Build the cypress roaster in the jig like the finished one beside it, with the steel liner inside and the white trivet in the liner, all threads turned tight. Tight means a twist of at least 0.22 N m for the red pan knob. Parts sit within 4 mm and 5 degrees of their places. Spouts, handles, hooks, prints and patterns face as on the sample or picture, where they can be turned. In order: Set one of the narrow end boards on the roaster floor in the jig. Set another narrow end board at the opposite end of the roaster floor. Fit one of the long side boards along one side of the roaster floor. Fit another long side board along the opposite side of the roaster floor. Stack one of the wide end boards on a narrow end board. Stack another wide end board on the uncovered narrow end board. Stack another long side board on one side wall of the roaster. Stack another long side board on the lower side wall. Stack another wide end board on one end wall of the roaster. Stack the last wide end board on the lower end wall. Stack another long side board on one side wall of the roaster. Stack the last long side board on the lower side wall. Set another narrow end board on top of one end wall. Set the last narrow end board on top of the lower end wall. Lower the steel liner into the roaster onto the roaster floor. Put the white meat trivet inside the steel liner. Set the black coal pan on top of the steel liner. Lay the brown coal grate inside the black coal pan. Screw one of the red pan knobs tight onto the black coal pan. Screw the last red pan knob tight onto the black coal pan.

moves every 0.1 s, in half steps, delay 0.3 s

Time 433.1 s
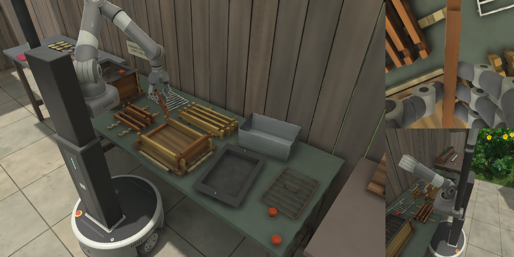C536 R444706608500600500593500537009t500483675i530515678m500515678r470515678e368579636

R499498498r500484493 B452499504
B459499503
B472499502
B488499500
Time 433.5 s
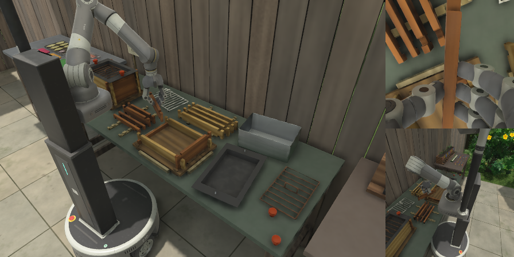C536 R434706593500600500593500537009t500483675i530515678m500515678r470515678e357579620

hold
hold
hold
hold
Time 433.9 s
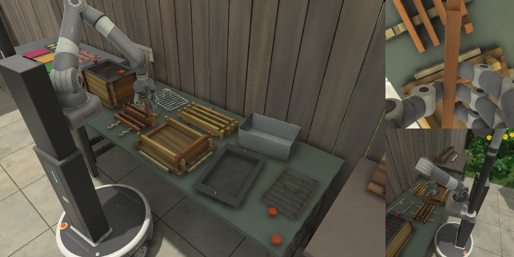C536 R428706586500600500593500537009t500483675i530515678m500515678r470515678e353579614

hold
hold
hold
hold
